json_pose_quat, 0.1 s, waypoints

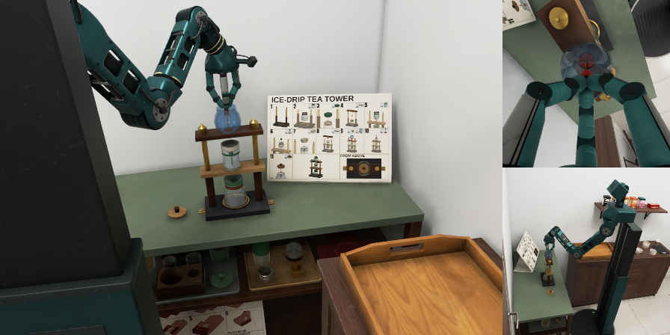R 471 -283 352, 1 0 -100, -53 85 -1, 2, tips 0 -8 152, 8 5 153, -9 5 153. Base. Camera -653 -285 743, 88 -4 -47, -9 -99 -7
{"arm": {"position": [0.471, -0.283, 0.352], "rotation": [0.003, -0.277, 0.961, -0.003], "gripper": 0.002, "thumb": [0.000, -0.008, 0.152], "index": [0.008, 0.005, 0.153], "middle": [-0.009, 0.005, 0.153]}, "base": [0.000, 0.000, 0.000]}

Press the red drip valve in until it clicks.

{"arm": {"position": [0.471, -0.283, 0.350], "rotation": [0.002, -0.283, 0.959, -0.002], "gripper": 0.000, "thumb": [0.000, -0.005, 0.152], "index": [0.004, 0.002, 0.153], "middle": [-0.006, 0.004, 0.152]}}
